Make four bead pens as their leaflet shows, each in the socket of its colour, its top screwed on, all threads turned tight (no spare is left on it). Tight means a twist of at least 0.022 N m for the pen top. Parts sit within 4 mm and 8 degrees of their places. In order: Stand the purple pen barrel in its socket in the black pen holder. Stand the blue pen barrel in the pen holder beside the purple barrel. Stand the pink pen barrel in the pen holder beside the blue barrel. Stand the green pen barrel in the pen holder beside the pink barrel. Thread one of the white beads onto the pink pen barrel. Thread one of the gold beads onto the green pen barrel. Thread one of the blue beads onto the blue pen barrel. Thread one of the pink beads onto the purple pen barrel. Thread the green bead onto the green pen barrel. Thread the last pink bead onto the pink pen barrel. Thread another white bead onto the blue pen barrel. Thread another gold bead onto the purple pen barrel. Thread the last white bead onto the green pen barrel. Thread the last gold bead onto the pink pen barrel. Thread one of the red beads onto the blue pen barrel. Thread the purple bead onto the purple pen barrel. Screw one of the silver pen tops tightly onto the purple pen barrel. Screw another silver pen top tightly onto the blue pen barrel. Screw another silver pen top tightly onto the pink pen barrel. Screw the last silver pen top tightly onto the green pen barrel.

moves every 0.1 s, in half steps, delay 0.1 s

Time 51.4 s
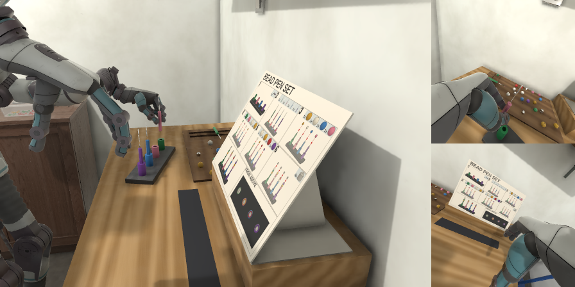C522 R446549373501600500600499499119t521486652i530630654m506630655e341475289 L445591532556560443431496427000t522457653i525430655m509444579e281570558

L484504473
L495504491t501493498i500506498
Lt501496499i500503499
L500502500498502500500m500501502
hold
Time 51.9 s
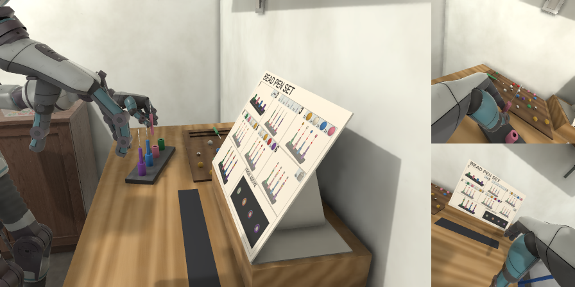C522 R446549373501600500600499499119t521486652i530630654m506630655e341475289 L442591527558558443432496427000t522457653i524429655m509444579e278570554

L500500498500500500500
hold
L500500500
L500502498
L508502477500502498500e509506493
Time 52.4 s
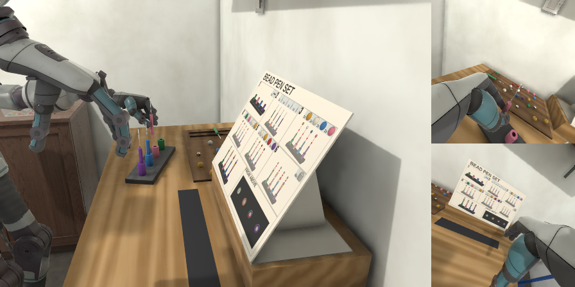C522 R446549373501600500600499499119t521486652i530630654m506630655e341475289 L442591527558558443432496427000t522457653i524429655m509445580e278570554

L516500454502504498500
L520500442504504499500
L518502440504504499500
L516508452502504498500
L511516471500504498500
